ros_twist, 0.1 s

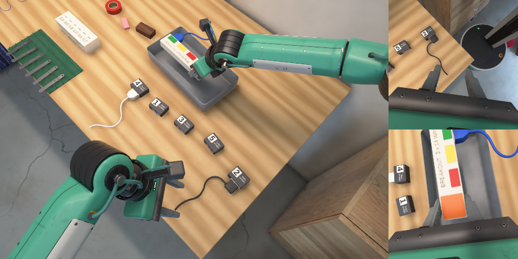R 815 -358 92, 50 4 -87, 3 -100 -3, 45. L 524 -39 218, -37 -34 -87, -67 74 -1, 50. Camera 427 7 799, 30 -28 -91, -65 -76 2

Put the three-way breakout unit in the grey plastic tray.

right_twist: {linear: {x: 0.003, y: -0.002, z: -0.108}, angular: {x: -0.01, y: 0.02, z: -0.02}}
right_gripper: {position: 0.035}
left_twist: {linear: {x: 0.000, y: 0.000, z: 0.000}, angular: {x: 0.00, y: 0.00, z: 0.00}}
left_gripper: {position: 0.050}
